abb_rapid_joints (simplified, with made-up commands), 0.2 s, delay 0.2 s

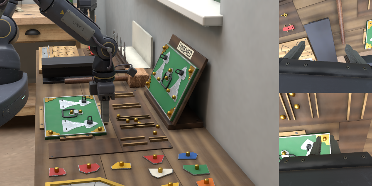R joints -12 48 2 91 -28 49 14, 505 -104 54, 0 0 -100, 33 -95 0, 23. L joints 17 2 -15 100 -18 68 -27, 329 450 228, 0 0 -100, 0 -100 0, 110. Torso joints 504. Base. Camera 775 -1411 590, -12 94 -32, 99 13 1
T_ROB_R: MoveAbsJ [-11.5,47.7,1.8,91.4,-28.2,49.0,13.9], v10, fine, tool0;
T_ROB_R: g_MoveTo 22.5;
T_ROB_L: MoveAbsJ [16.6,1.6,-15.3,100.3,-17.8,68.3,-26.6], v10, fine, tool0;
T_ROB_L: g_MoveTo 110.0;
Set_torso [504.1];
Set_base [0.0,0.0,0.0];

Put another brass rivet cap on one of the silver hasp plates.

T_ROB_R: MoveAbsJ [-9.9,58.6,3.4,65.9,-25.7,62.3,6.1], v600, fine, tool0;
Set_base [-0.1,-0.1,0.0];
